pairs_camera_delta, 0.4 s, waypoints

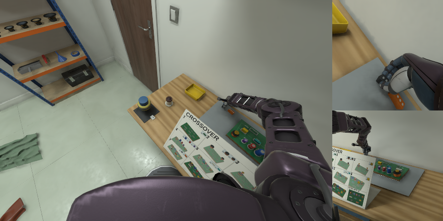R 417 -36 793, 0 54 84, 52 -72 46, 12, tips 13 27 104, 20 51 105, 6 50 105, -9 33 53, -18 33 48. Base. Camera 693, 0 -54 -84

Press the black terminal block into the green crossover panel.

position x=+46 y=+33 z=-67 rotation rx=+0.1 ry=+2.0 rz=+3.9 grip=-12 thumb thumb_x=+1 thumb_y=+11 thumb_z=-3 index index_x=-1 index_y=-4 index_z=-1 middle middle_x=+0 middle_y=-7 middle_z=-3 ring ring_x=+0 ring_y=+0 ring_z=-2 little little_x=+0 little_y=+0 little_z=-3
